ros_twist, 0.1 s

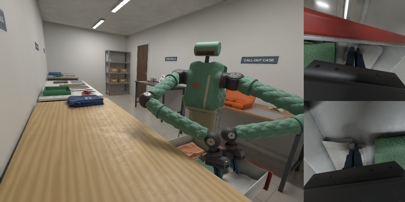R 736 249 707, 17 32 -93, -43 -82 -37, 4. L 602 328 707, 17 33 -93, 44 82 37, 5. Base. Camera 1466 208 1264, -86 -45 -24, -48 88 6

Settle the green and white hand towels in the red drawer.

right_twist: {linear: {x: 0.023, y: -0.010, z: -0.009}, angular: {x: 0.00, y: 0.00, z: 0.00}}
right_gripper: {position: 0.000}
left_twist: {linear: {x: 0.014, y: -0.009, z: 0.001}, angular: {x: 0.00, y: 0.00, z: 0.00}}
left_gripper: {position: 0.000}
cmd_vel: {linear: {x: 0.000, y: 0.000}, angular: {z: 0.00}}
